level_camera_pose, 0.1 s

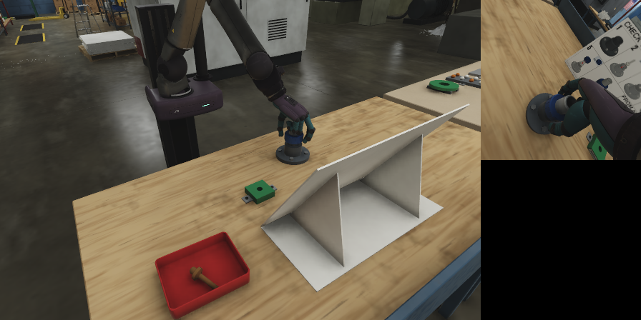R 151 438 776, -2 100 0, 89 1 -45, 64, tips 15 7 124, 24 86 125, 6 87 125, -10 40 66, -21 39 60. Base. Camera 1374, -2 56 83, 100 4 0
R538609444498600500589501455064t500500500i500500500m500500500r500500500l500500500 B500500500

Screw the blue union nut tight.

R538609444499600500600501506065i500499500r500500499l500501500
